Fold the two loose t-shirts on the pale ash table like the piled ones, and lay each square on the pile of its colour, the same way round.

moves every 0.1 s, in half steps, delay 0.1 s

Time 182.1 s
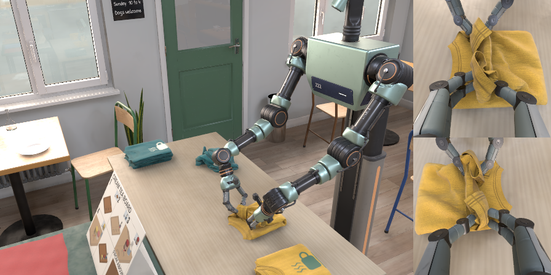C525 R525745591529583451412503453023t500479646i512519647m488519647e571665658 L542746567479583552588493547024t500521646i512480646m488480647e622666566

R489496492500500504500t500495500i500505500m500506500 L488496495497500504500t500504500i500495500m500495500
R485496490497500508500 L483496493495500507500
R483494489497500511500 L481496494495500507500i500498500
R485496490495500512500 L482496496495500507500
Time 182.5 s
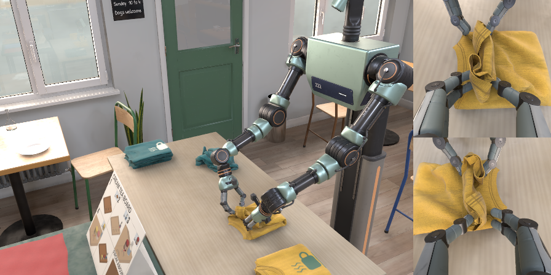C525 R522744590525583451411500453032t500475646i512524647m488524647e570664657 L539745566476583550588497547033t500525646i512475646m488476647e620665566

R485496490495500512500i500501500 L484496495493500508500
R488496490496500509500 L486496494493500508500
R488494490497500511500 L484496495494500510500
R488496490497500511500 L484496495496500509500
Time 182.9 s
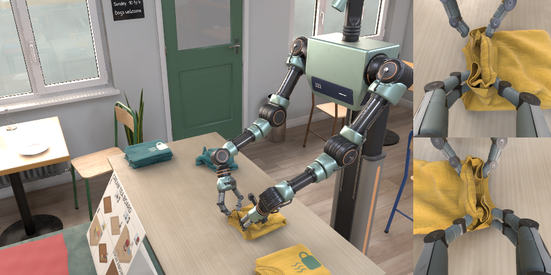C525 R519744587520583448412492453034t500474646i512525647m488525647e570664657 L535745565472584547588503547033t500526646i512475646m488475647e619664566

R485496490495502512500 L485496497495500507500
R485496490496500509500 L484496495493500508500
R488496490496500509500 L484496495493500508500
R488494490497500511500 L484496495495500507500
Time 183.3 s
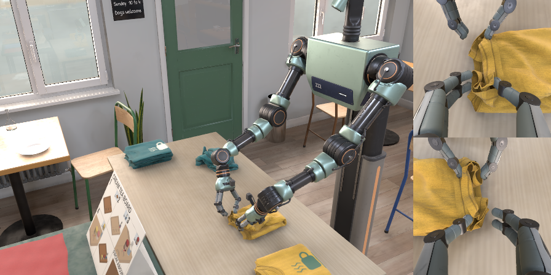C525 R515744585513583446413484454034t500474646i512525647m488525647e569663656 L531745563467584543588511546034t500526646i512475646m488475647e618663566

R487496489495500512500 L484494495495500507500
R488494490497500511500t500499500i500501500 L486494496493500508500t500501500m500499500
R493488499499502507500 L494488497494500506500
R499480507501502506500m500501500 L504482495495500503500t500502500i500499500
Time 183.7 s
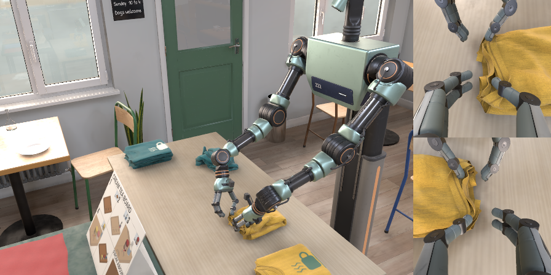C525 R512743583508583444414477454034t500474646i512525647m488525647e570663656 L527744562463584540587516546034t500526646i512475646m488475647e617663566

R502474512503502505500 L510472493495498503500t500501500m500499500
R504470516505502504500t500499500i500501500m500502500 L511470492492498502500t500501500i500498500m500499500
R502466517506502503500 L511466492490498503500
R501466515506502503500t500498500i500502500 L511466490492498502500t500501500m500499500
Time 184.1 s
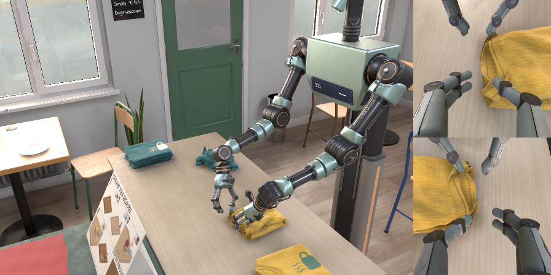C525 R512739585504584446414475455036t500473646i512526647m488526647e575667658 L528740560461585536587520546036t500527646i512474646m488474647e621666569

R501466515 L511468490492498502500m500499500
R501470515505500504500m500501500 L511470490492500502500t500502500i500499500m500498500
R500474513505500504500 L510472493494500501500t500501500
R501476511504502503500 L508476494494498501500m500499500
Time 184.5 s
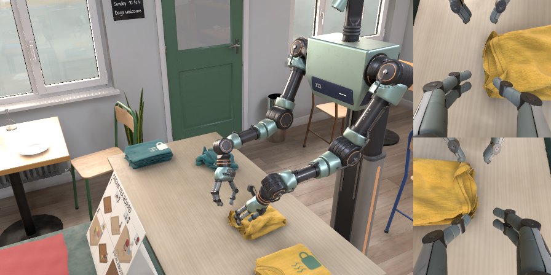C525 R512732588501586449415474455039t500471646i512528647m488527647e579669659 L530733558459586530586525545039t500529646i512473646m488473647e626669573

hold
R502494504 L502494499
hold
hold
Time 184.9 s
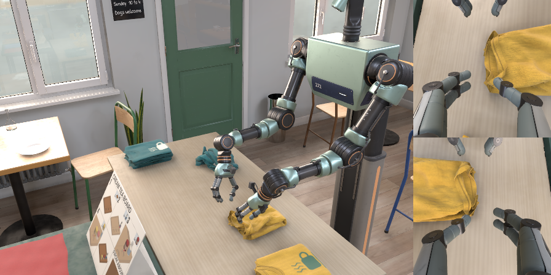C525 R512730589500587450414474455039t500471646i512528647m488528647e580670660 L531730557459587528585526545040t500529646i512472646m488472647e627670573

hold
L504498498 B500500499
L506498494 B500500497
L507498492500498500500 B499500495
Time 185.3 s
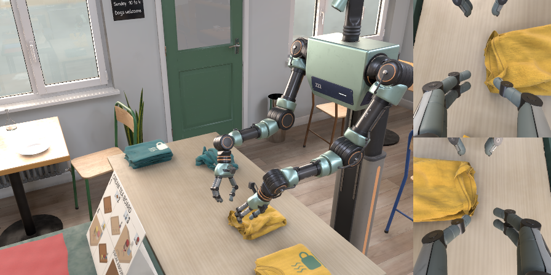C525 R511730590500587450414474456039t500471646i512528647m488528647e580670660 L531730557459587528585526545040t500529646i512472646m488472647e627670573

L508498489 B499500494
L509498484500496500500 B498499492
L512498480500496500500 B498499490
L514498479500494500500 B498499488
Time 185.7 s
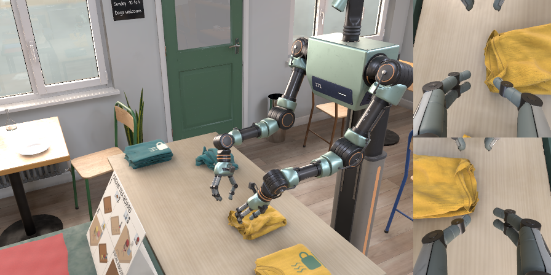C525 R511730593499587450413474457039t500471646i512528647m488528647e581670662 L531731557459587528585526545040t500529646i512472646m488472647e627670572

L516498474500494500500 B498500486
L517498468500494500500 B497499484
L518498466500494500500 B496499483
L521498466498492501500 B496499482
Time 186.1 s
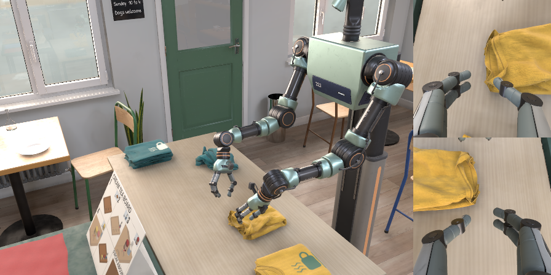C525 R510730600496587450411474461039t500471646i512528647m488528647e583670666 L531731556459587528585525545040t500529646i512472646m488472647e628671571

L522496464498490501500 B497499481
L524498460500490500500 B497499479
L523498458500492500500 B496499478
L524498456500492500500 B495499477
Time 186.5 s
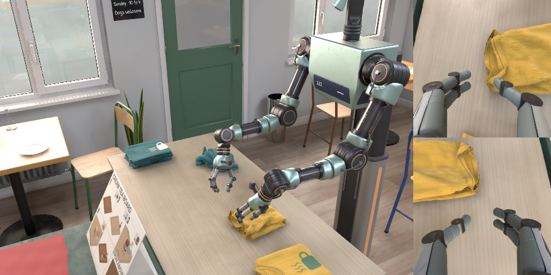C525 R509730610493587451409474467039t500471646i512528647m488528647e585670671 L531731556459587527585526546040t500529646i512472646m488472647e630673569

L526498455500490500500 B496499477
L528498454500490500500 B496499476
R503498501 L526498455500490500500 B496499475
L527498452500490500500 B495499475
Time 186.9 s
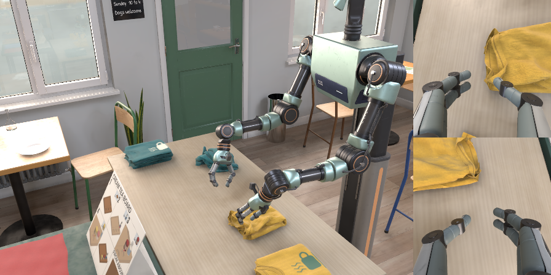C525 R509730621490587451407474473039t500471646i512528647m488528647e589670677 L531731556459587528585526546040t500529646i512472646m488472647e631673565

L527498452500488500500 B495499475
L528498451500488500500 B495499475
L528498451501490502500 B495499474
L527498452500490500500 B495499475
